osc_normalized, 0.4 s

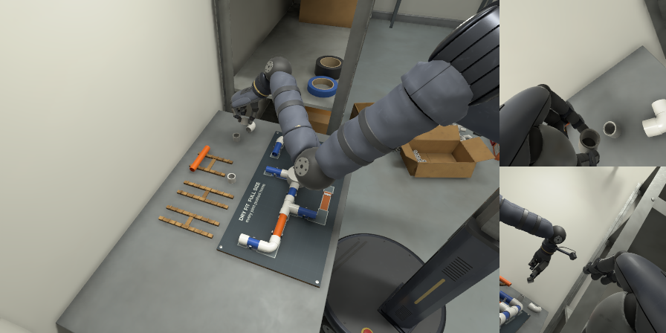R 259 -102 151, 61 61 -50, 36 35 86, 96, tips 15 -12 123, 21 106 124, 4 106 125, -13 107 122, -28 104 102. L 581 270 106, -2 4 -100, -83 -56 -1, 11, tips 15 -28 124, 16 -62 125, 7 -45 63, -10 -43 56, -22 -42 51. Camera -36 718 700, 54 -41 -73, -61 -79 -1

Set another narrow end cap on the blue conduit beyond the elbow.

[0.000, 0.000, 0.000, 0.000, 0.000, 0.000, -1.00, 0.000, 0.000, 0.000, 0.000, 0.000, 0.000, 0.000, 0.000, 0.000, 0.000, 0.000, 0.000, 0.000, 0.000, 0.000, -0.460, -0.062, -0.030, 0.645, 0.412, -0.040, 1.00, 0.000, 0.000, 0.000, 0.000, 0.000, 0.000, 0.000, 0.000, 0.000, 0.000, 0.000, 0.000, 0.000, 0.000, 0.000]
